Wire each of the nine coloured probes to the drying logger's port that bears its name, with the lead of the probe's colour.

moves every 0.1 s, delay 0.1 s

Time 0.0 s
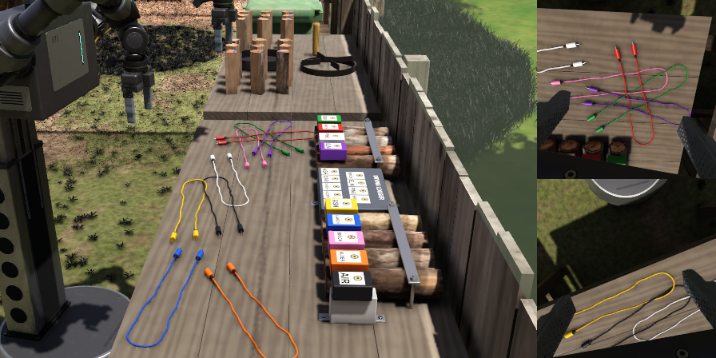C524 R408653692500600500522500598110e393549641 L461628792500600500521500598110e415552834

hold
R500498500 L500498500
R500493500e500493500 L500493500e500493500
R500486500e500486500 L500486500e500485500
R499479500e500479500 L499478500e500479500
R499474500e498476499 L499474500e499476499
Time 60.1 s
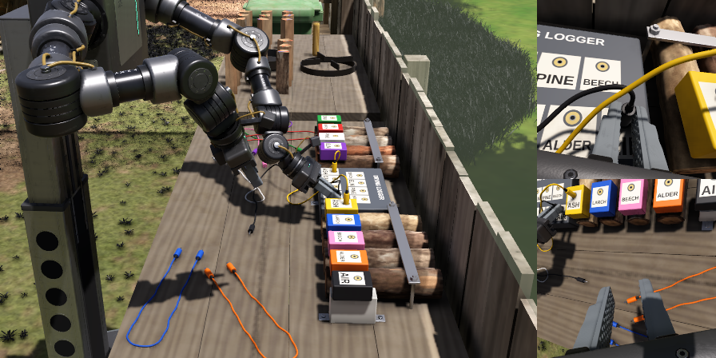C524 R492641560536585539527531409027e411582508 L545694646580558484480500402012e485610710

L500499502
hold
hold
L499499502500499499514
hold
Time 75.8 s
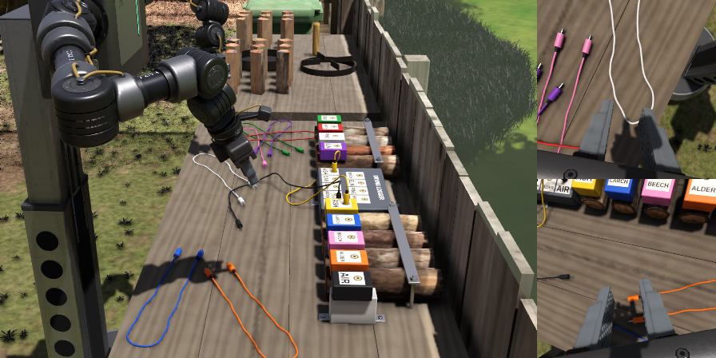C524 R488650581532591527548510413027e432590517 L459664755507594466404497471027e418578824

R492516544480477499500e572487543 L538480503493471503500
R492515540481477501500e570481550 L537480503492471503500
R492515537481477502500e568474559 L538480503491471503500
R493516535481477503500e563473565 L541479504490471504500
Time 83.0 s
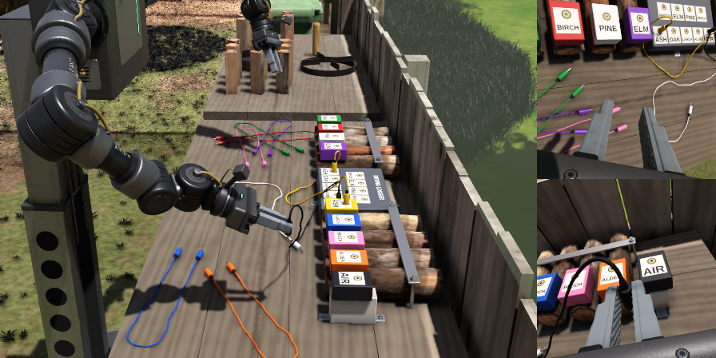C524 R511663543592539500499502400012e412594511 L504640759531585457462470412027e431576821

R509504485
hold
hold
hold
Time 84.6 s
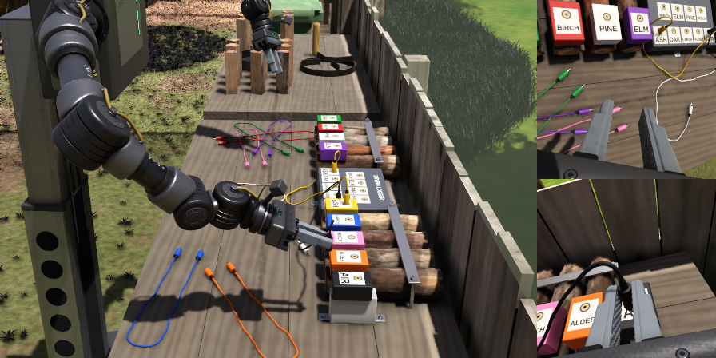C524 R534667538593536497497500400012e427601517 L504640759531585457462470412027e431576821

R530524501500500500500
R521521501
R514515501
R507509500
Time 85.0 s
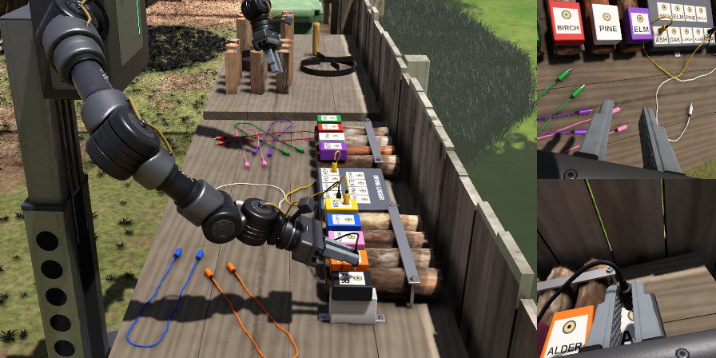C524 R544676538593536498497500400012e435608524 L504640759531585457462470412027e431576821

R502506500
R500504500
R500504500
R500504500
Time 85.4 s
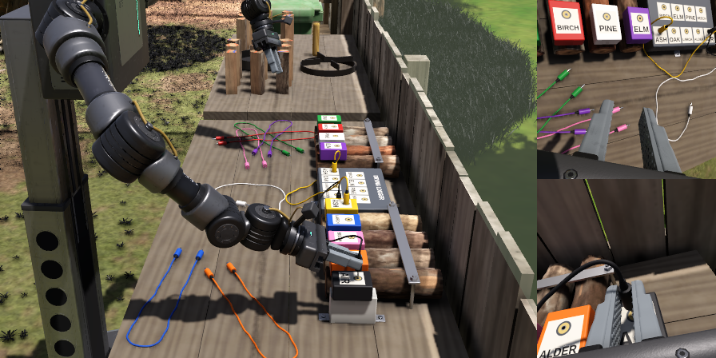C524 R544678538593536497497500400012e436609525 L504640759531585457462470413027e431576821

R500505500
R499506500
R499506500
hold
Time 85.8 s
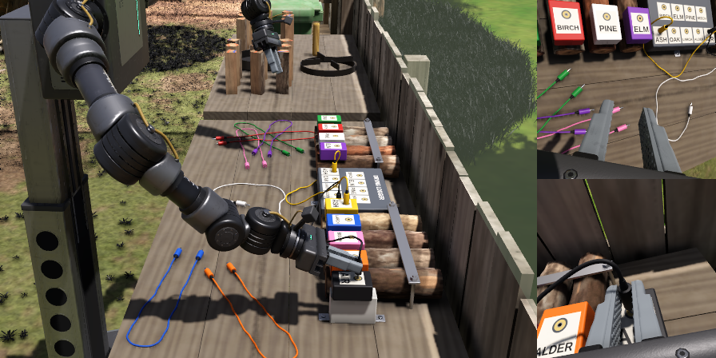C524 R544680538593536497497500400012e437611526 L504640759531585457462470413027e431576821

hold
hold
R500507500
R500510500
R500513500e505505506
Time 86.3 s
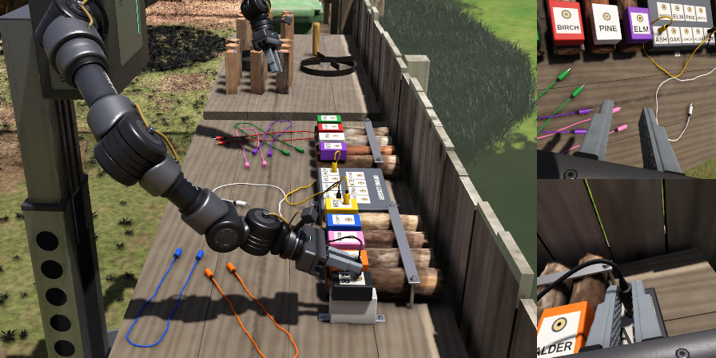C524 R544680538594535497497500400012e437612527 L504640759531585457462470413027e431576821

R500513500
R500516500
R500519500
R501519500
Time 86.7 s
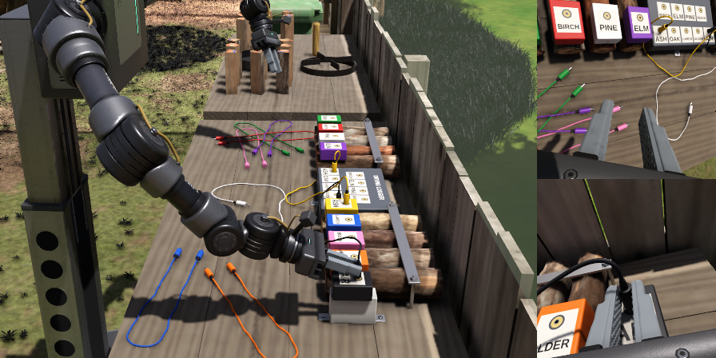C524 R544681538594533497497500400012e438614529 L503640759531585457462470413027e431575821

R501516500
R500511500
R500508500
R500504500
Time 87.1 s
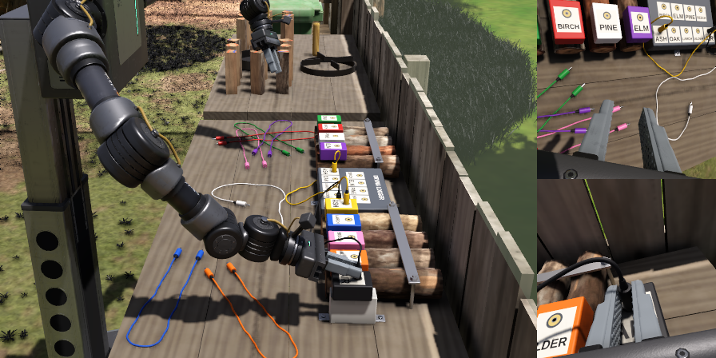C524 R544682538594533497497500400012e438613529 L504640759531585457462470413027e431576821

R500501500
hold
hold
hold
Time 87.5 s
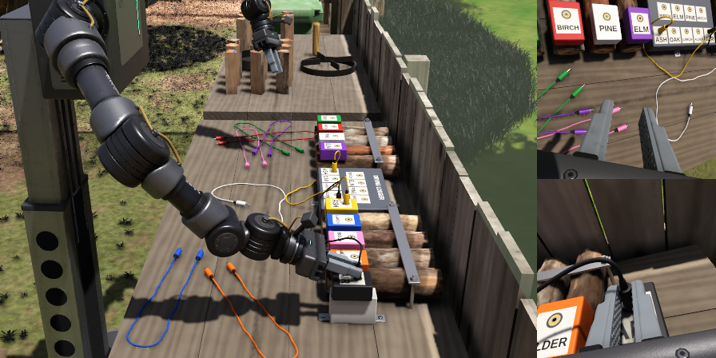C524 R544682538594535497497500400012e438612528 L504640759531585457462470413027e431576821

hold
R500501501500500501514
hold
hold
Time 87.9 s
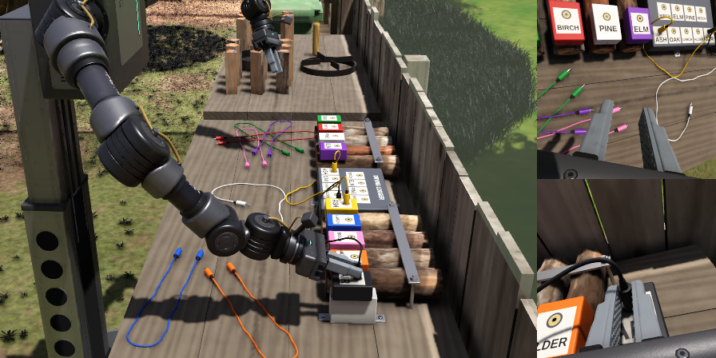C524 R544683538593536497497500400019e438612528 L504640759531585457462470413027e431576821

R500499500500500500500
hold
R496498499
R491496500
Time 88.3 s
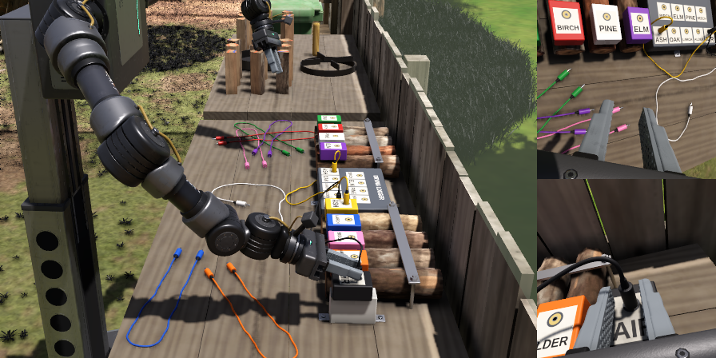C524 R544682538593536497497500400026e437612527 L504640759531585457462470413027e431576821

R484493500
R479490500
R473483500501500501500
R469475501503500502500
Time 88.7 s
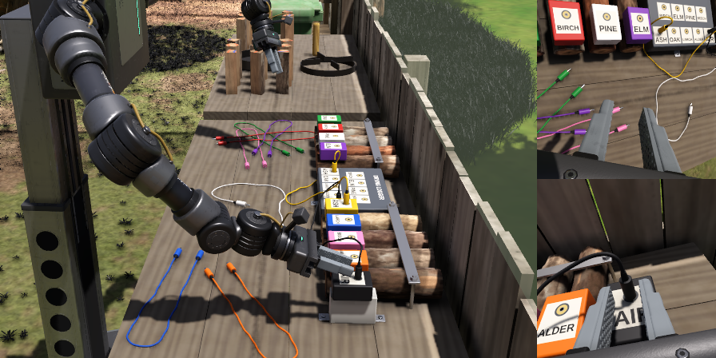C524 R537679538593536497497500400026e431608522 L504640759531585457462470413027e431576821

R466469505509501508500
R463470511516502515500
R464478517520503519500
R466489521521504521500
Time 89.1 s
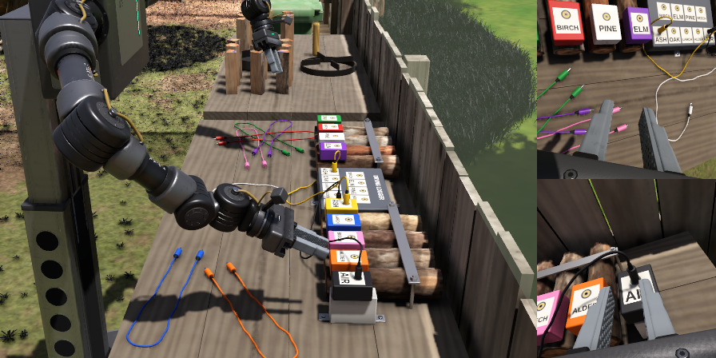C524 R523668541587549501494514401026e419593512 L504640759531585457462470413027e431575821

R470499522520506522500
R475503520519507523500
R477506518518508524500e507485499
R479505517517509524500e514487502
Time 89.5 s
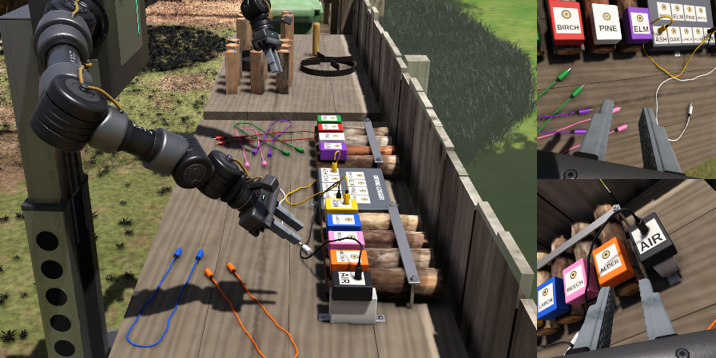C524 R512667549570571511478536409026e417586510 L504640759531585457462470413027e431576821

R479505517516510525500
R480505517515511525500
R480505517513512526500
R480505518512513526500
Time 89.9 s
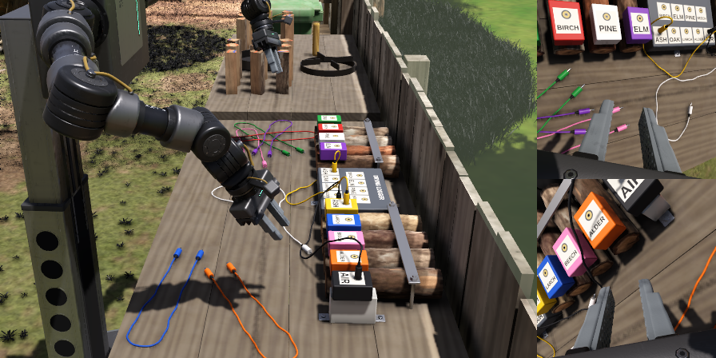C524 R503669556546586520452543423026e424583512 L504640759531585457462470413027e431576821

R478507518510514527500
R477508519509514527500
R475510521507514527500
R473514523505513526500
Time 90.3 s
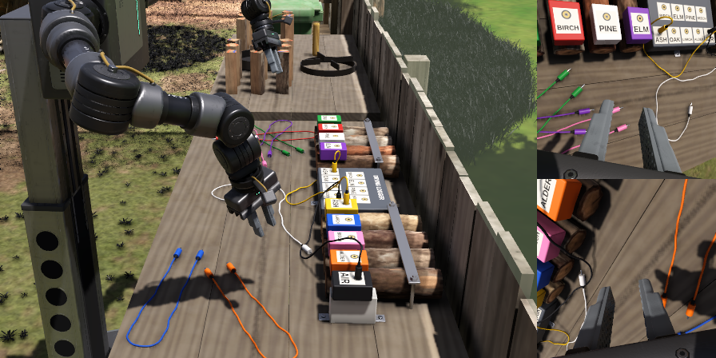C524 R494672563517595527426530440026e434584517 L504640759531585457462470412027e431576821

R471522524504513526500e528509517
R472527523502512523500
R477527518501508517500
R484523512500504510500
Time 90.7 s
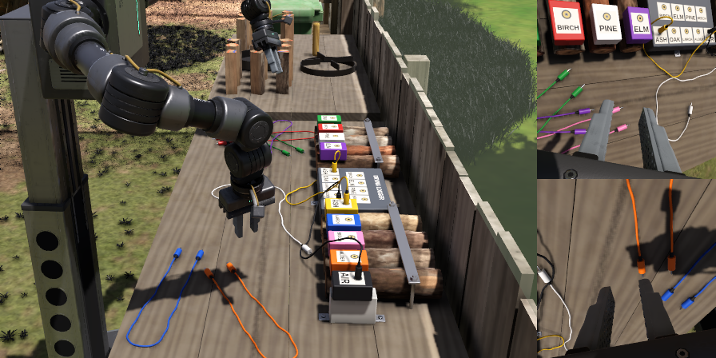C524 R483681573490595530410505456026e444589523 L504640759531585457462470412027e431576821

R492513506500502504500
hold
R499500500
hold
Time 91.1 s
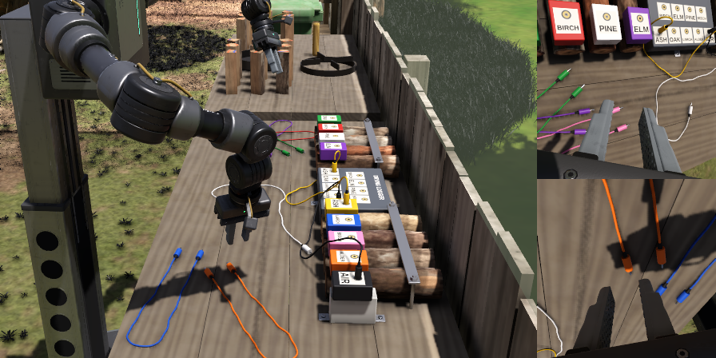C524 R480685575486594531409500458026e445591524 L504640759531585457462470413027e431576821

hold
R499505502502500501500
R498512504504500502500
R497521507508499504500
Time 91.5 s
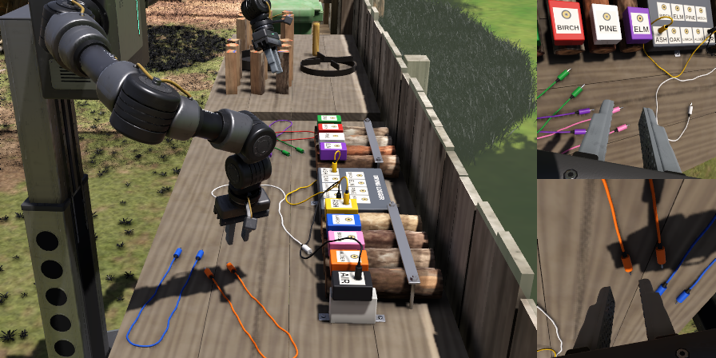C524 R480687576485593532409500458026e445592525 L504640759531585457462470413027e431576821

R496528510513498505500
R494534513515498507500
R494536513515499507500
R494532513511499505500
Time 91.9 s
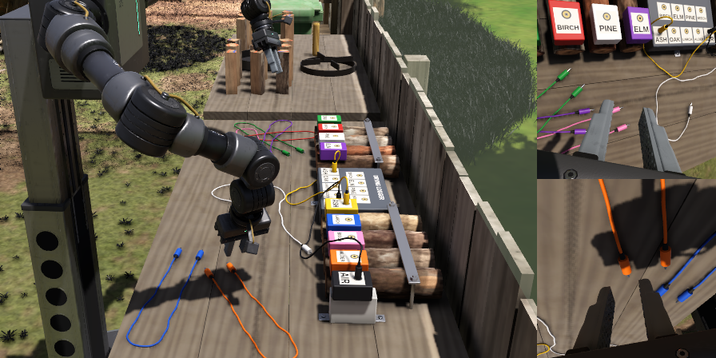C524 R478699580476585547410500456026e448603531 L504640759531585457462470412027e431576821

R495527510
R497519507
R498514503
R499508501
